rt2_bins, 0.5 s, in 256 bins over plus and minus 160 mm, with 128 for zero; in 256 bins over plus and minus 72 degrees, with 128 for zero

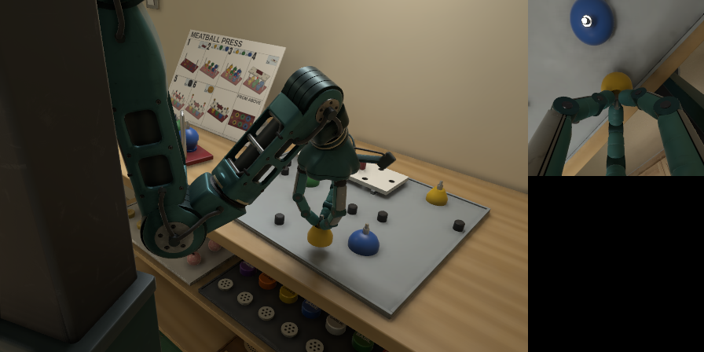R 267 -224 83, 0 0 -100, -95 31 0, 6, tips 0 -11 152, 11 6 152, -10 6 152. Base. Camera -317 -308 468, 84 28 -47, 33 -94 3

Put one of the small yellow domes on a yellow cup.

0 186 183 140 128 128 150 255 128 129 126 127 127 127 129 127 127 128 128 128
